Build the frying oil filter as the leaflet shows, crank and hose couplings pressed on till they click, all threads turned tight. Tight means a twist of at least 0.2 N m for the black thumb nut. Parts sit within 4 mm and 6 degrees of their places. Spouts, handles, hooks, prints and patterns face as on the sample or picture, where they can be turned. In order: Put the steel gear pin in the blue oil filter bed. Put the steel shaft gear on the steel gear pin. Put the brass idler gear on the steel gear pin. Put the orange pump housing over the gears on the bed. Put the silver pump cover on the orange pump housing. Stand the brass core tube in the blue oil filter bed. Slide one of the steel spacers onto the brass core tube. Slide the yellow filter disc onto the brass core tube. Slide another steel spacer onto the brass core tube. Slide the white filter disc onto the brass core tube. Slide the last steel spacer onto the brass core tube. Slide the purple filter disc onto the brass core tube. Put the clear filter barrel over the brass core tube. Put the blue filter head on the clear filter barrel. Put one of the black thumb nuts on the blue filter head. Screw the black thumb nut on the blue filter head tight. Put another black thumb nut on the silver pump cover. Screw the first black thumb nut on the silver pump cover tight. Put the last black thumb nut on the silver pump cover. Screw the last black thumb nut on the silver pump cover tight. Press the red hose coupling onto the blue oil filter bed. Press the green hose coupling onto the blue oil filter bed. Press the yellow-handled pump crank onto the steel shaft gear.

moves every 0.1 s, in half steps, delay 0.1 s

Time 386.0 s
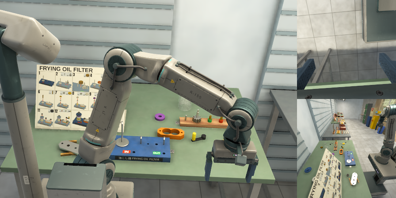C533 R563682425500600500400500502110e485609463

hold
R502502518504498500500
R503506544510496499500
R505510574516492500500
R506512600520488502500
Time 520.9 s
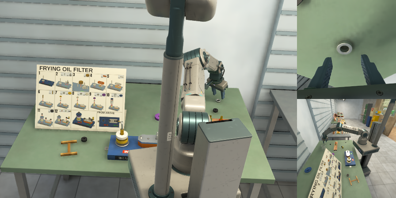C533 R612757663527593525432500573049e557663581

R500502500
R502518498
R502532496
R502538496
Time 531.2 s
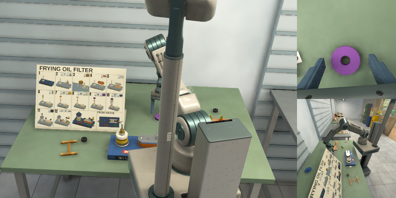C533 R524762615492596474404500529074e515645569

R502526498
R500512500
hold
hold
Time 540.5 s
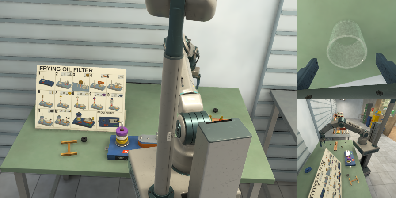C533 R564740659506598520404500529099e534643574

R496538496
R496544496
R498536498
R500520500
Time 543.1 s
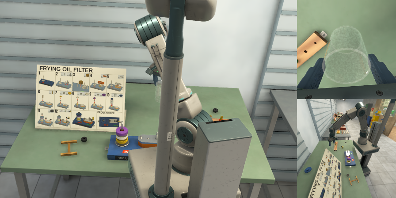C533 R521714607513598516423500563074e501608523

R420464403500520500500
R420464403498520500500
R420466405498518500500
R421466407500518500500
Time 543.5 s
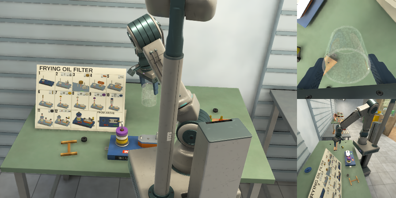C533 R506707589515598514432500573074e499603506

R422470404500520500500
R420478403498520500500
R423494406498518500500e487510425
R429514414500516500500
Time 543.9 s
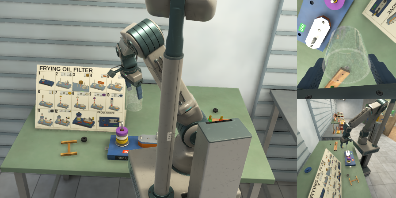C533 R488701568516598511443500582074e499601487

R451534439500514500500
R476542471498510500500
R493530493
R498510500500502500500
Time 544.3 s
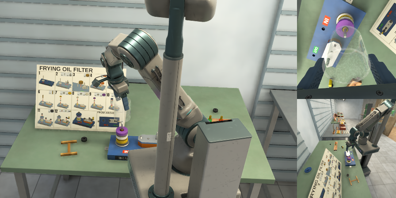C533 R477707554518598509452500588074e494605478

hold
hold
R502504500
R502506498
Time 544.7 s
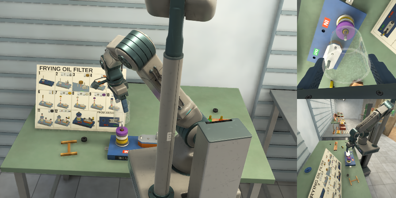C533 R477708554518598509453500588074e493606478

R502506498
R500508498
R500522500
R502538500
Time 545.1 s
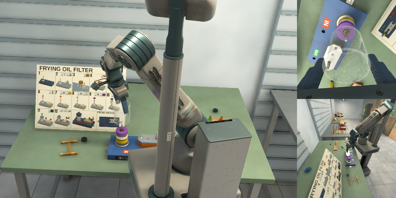C533 R477710553518598509453500588074e491607478

R500558500
R500572500
R502580500
R500578502
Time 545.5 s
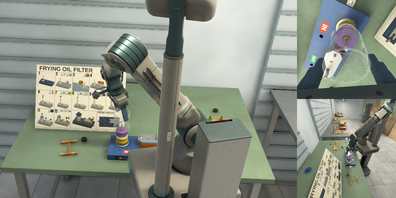C533 R477722553518598509453501588074e486611481

R500570500
R500560500
R500546500
R500530500
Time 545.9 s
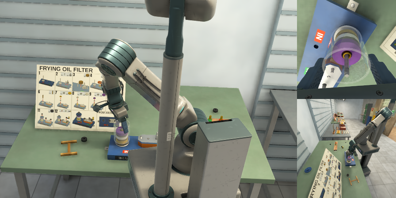C533 R477739553518598509453501588074e476619489

R500514500
R502504500500500500509
hold
hold
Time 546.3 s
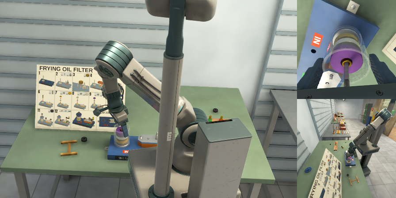C533 R477742554518598509453501588083e476620490

R500500500
hold
hold
R500474500
R502444500500498500500e525474471
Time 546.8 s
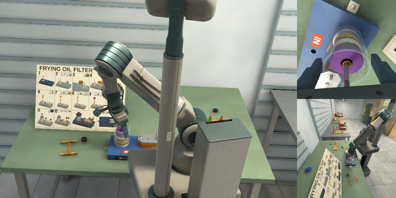C533 R477742554518598509453501588083e476620490

R510418501500492500500
R525406503502486498500
R555418508502482498500
R584438510502482498468
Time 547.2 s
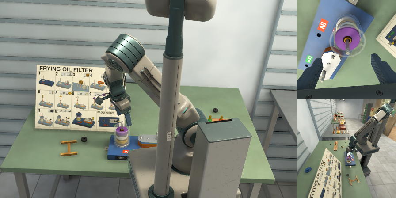C533 R483722554518598512445500583083e489608483

R602456514502482498500
R608468513502480498500
R606474514502480498500
R598476513502482496500
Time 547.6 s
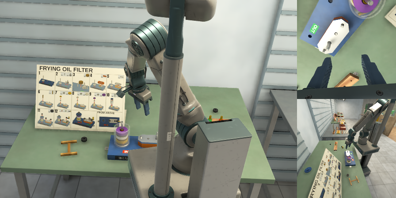C533 R503715557517597515434499576051e503599484

R578480509502486496500
R553486506500492498500
R529494505500496498500
hold
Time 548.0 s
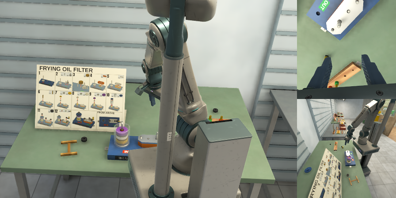C533 R519711559516597517428500569051e517593486

hold
hold
B501500500
B510500494
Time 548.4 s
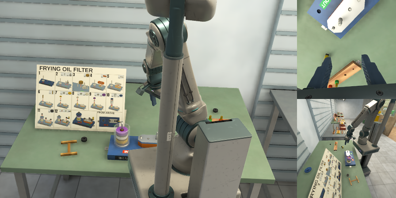C533 R519711559517597517428500569051e516593486

B525500485
B539499475
B546499469
R502500502 B544499471
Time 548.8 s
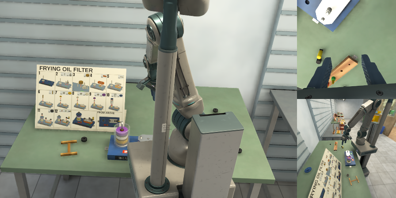C533 R521711576518597516432500574051e514594502

B534499479
B518500489
R500498496
hold
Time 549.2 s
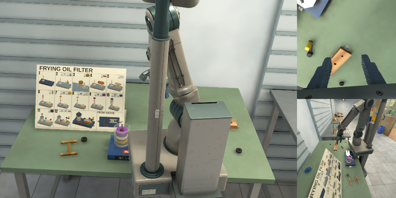C533 R524711587519597515436501577051e514593513

hold
hold
hold
hold
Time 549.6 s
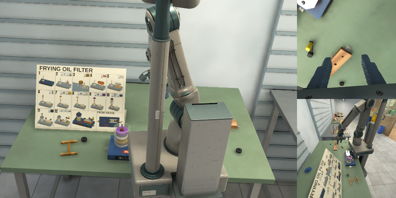C533 R523711585519597515435500576051e513594512

R502504530500486500500
R504510564502472498500
R502514586502464498500e476514567
R499514595502460498500e458524571
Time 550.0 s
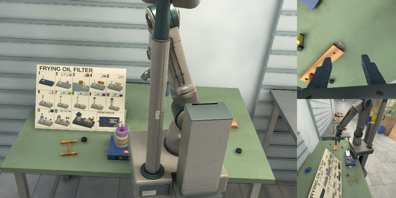C533 R524712595517597519425500567051e514594519

R496516601504456498500e469524578
R495520607504452500500e494522587
R489520612504450500500
R480522619506446499500
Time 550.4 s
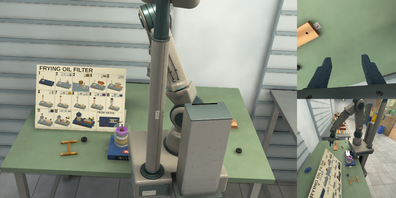C533 R522717620510596526406501533051e508600541

R470524622506444499500
R462526621504444502500
R449528617506442501500
R434530610506442501500
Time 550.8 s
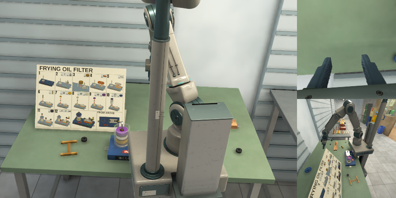C533 R515722643499595531400500497051e512606557

R421532600506442501500
R410534587504442504500
R400536578504442504500e502566570
R396538571504442504500e494574567
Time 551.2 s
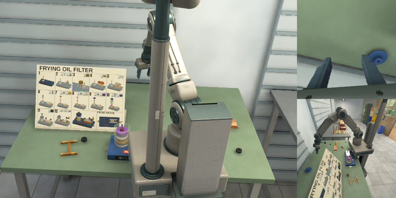C533 R495730666483594530413500450051e516622579

R391544565504442504500
R394554559505444505500
R399562552505444505500
R405570545502446504500
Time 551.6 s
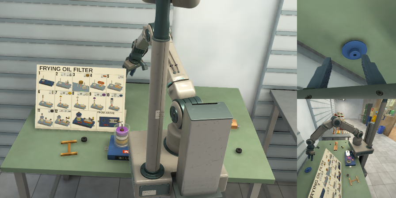C533 R473741680468592523442500419051e515643594

R416572536502456504500
R439564525502476502500
R461546513
R478522503502498500500
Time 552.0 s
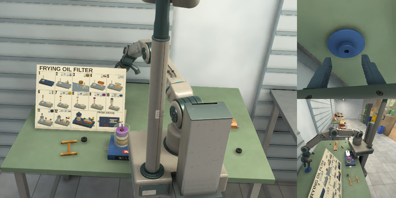C533 R459754686463591516459500409051e511667601

R492506501
R500500500
hold
R500504500
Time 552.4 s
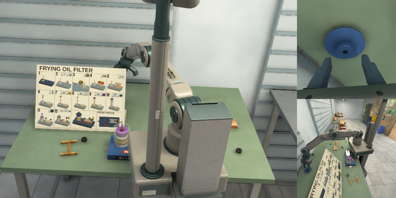C533 R459754686463591517460500409051e511668601

R502518500498500500500
R502532502
R502534502
R500524500
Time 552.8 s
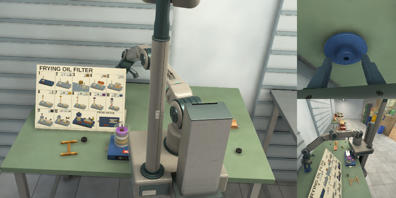C533 R459760686463592516460500409051e511673601

R500510498
R500504498
hold
R500502498500500500475
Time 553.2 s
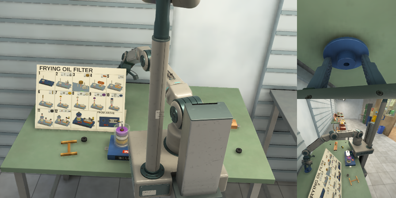C533 R459761686463591516460500409051e511674602

hold
hold
hold
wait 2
R508472497500502498500
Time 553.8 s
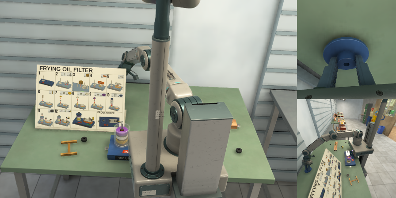C533 R459761686463591516460500409030e511673601

R519440494498510496500
R544410483498530496500
R571406468495548493500
R592410457495558491500e495364442
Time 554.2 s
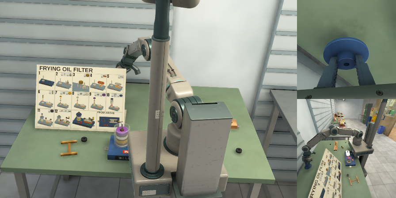C533 R468745682470593521442500419030e512650596

R603424452493560491500e495384436
R611436447491560493500e499402438
R612444443491560495500
R609450435493560495500
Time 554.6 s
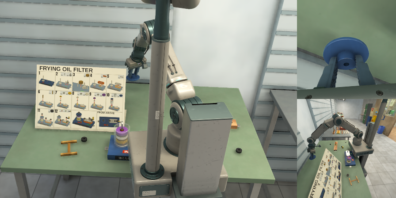C533 R491731670485595526412499452030e512628582

R602452424496560496500
R590454411500560498500
R577458398502560500500
R559462388504560500500
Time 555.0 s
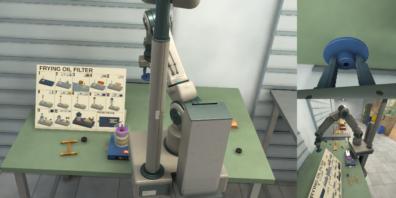C533 R509723654497596529401500490030e512615570

R545466382508560497500
R530470378510558497500e471454389
R518476375510558497500e479462390
R508480378509556495500e481472393
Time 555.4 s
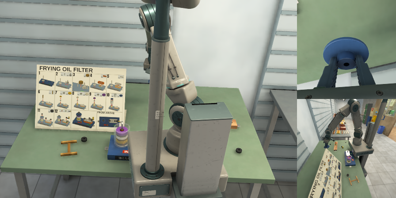C533 R518716625513594533408499539030e507601542

R498484383507554493500e482480397
R495488402505546495500e482490416
R495490426504534496500e480498434
R495494460502520496500e485502459
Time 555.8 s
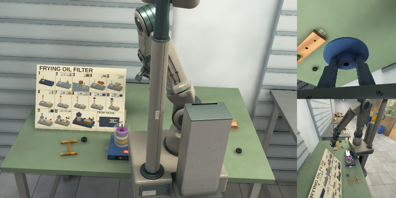C533 R518713603526592530426500567030e504598523

R496498486e492504485
hold
hold
R500498500
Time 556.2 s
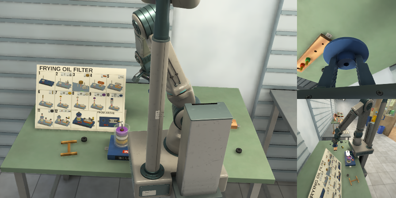C533 R517713601528591529428500569030e503598521

B494500508
B482500523
B469499544
R497496492 B459498560
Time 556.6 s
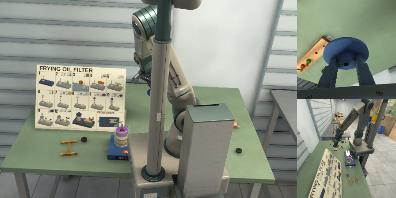C533 R513713593527592530424501565030e503598512

B454497567
B454497565
B460497557
B470498543
